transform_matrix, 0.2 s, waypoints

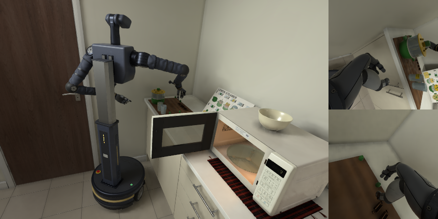R 586 -405 59, -1 0 -100, 95 -32 -1, 41, tips 15 18 124, 24 75 125, 6 74 125, -10 40 66, -22 39 60. L 240 8 61, -1 -98 -18, -84 -9 53, 10, tips 15 -30 124, 15 -64 125, 6 -44 74, -10 -40 66, -22 -39 59. Base. Camera -1109 -837 701, 86 30 -41, 36 -93 6
right matrix: 0.321 0.947 -0.006 0.586 0.947 -0.321 0.003 -0.405 0.001 -0.006 -1.000 0.059; gripper: 0.041; thumb: 0.015 0.018 0.124; index: 0.024 0.075 0.125; middle: 0.006 0.074 0.125; ring: -0.010 0.040 0.066; little: -0.022 0.039 0.060
left matrix: 0.539 -0.842 -0.014 0.240 -0.163 -0.088 -0.983 0.008 0.826 0.532 -0.185 0.061; gripper: 0.010; thumb: 0.015 -0.030 0.124; index: 0.015 -0.064 0.125; middle: 0.006 -0.044 0.074; ring: -0.010 -0.040 0.066; little: -0.022 -0.039 0.059
base: 0.000 0.000 0.000

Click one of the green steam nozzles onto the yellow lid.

right matrix: 0.337 0.942 0.000 0.591 0.942 -0.337 0.003 -0.414 0.002 -0.001 -1.000 0.051; thumb: 0.016 0.019 0.124; index: 0.025 0.075 0.125; ring: -0.010 0.041 0.066; little: -0.021 0.039 0.060
left matrix: 0.539 -0.842 -0.014 0.240 -0.162 -0.088 -0.983 0.008 0.827 0.532 -0.184 0.061; thumb: 0.015 -0.029 0.125; ring: -0.010 -0.040 0.065; little: -0.021 -0.038 0.059
